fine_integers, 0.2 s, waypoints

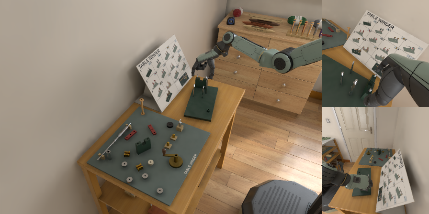R 769 -106 108, -5 17 -98, 94 35 2, 60, tips 20 3 149, 19 111 150, 8 53 83, -14 49 75. Base. Camera 197 1043 976, 46 -59 -66, -80 -60 -2
76938,-10555,10826,-17135,-24618,-1768,5995,2020,293,14872,1940,11059,15023,785,5336,8335,-1374,4860,7490,0,0,0

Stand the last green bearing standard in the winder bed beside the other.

76918,-10541,11876,-17108,-24595,-1762,5835,1926,284,14874,1940,10929,15028,785,5230,8895,-1376,4889,7835,1,0,-1
